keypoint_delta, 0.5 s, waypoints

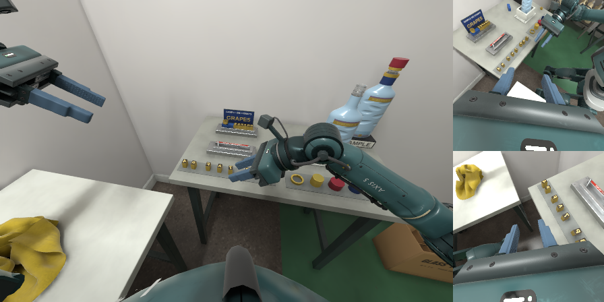R 30 323 296, -71 65 26, 38 5 92, 40. L -255 138 289, 74 65 16, 22 0 -98, 57. Base. Camera 1239, 0 65 76, 100 0 0

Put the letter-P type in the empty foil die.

R502501503499501499499501499 L502501503499500500500500500 B592447482
